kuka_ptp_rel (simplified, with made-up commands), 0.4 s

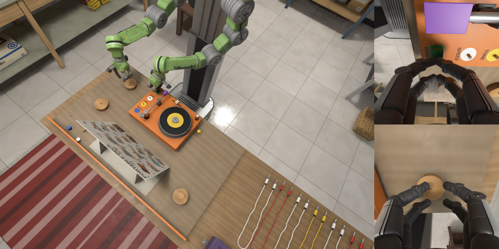R joints 0 -19 79 40 137 123 -133, 495 -196 105, 0 0 -100, 1 -100 0, 23, tips 18 -20 147, 18 19 147, -18 20 146, -18 -19 147. L joints -23 -18 53 74 147 129 -20, 425 -10 102, 0 -25 -97, 100 1 0, 0, tips 19 5 147, 18 -9 147, -18 -6 147, -18 7 147. Torso joints 830. Base. Camera 931 516 1114, -39 -20 -90, -62 78 10

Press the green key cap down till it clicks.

R: PTP_REL {A1 0.00, A2 0.21, A3 -0.09, A4 -0.15, A5 -0.01, A6 0.02, A7 -0.01}
R: GRIP(23.1)
L: PTP_REL {A1 0.06, A2 0.44, A3 -0.96, A4 -0.27, A5 0.74, A6 -1.20, A7 0.53}
L: SET_thumb({thumb_x -0.1, thumb_y -12.8, thumb_z -7.6})
L: SET_index({index_x 0.0, index_y 18.7, index_z -11.3})
L: SET_middle({middle_x 0.0, middle_y 17.9, middle_z -12.1})
L: SET_ring({ring_x 0.0, ring_y -18.4, ring_z -11.4})
